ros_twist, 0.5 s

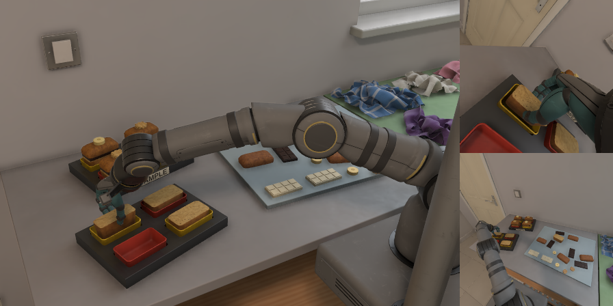R 429 524 63, 0 0 -100, 96 29 0, 31, tips 12 16 104, 18 59 105, 4 60 105. Base. Camera -397 692 693, 76 -41 -51, -47 -88 1

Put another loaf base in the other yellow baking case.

twist: {linear: {x: 0.001, y: 0.000, z: -0.009}, angular: {x: 0.00, y: 0.00, z: 0.00}}
gripper: {position: 0.037}
thumb: {thumb_x: -0.001, thumb_y: -0.019, thumb_z: 0.002}
index: {index_x: 0.001, index_y: 0.016, index_z: 0.002}
middle: {middle_x: 0.000, middle_y: 0.012, middle_z: 0.002}
cmd_vel: {linear: {x: 0.000, y: 0.000}, angular: {z: 0.000}}
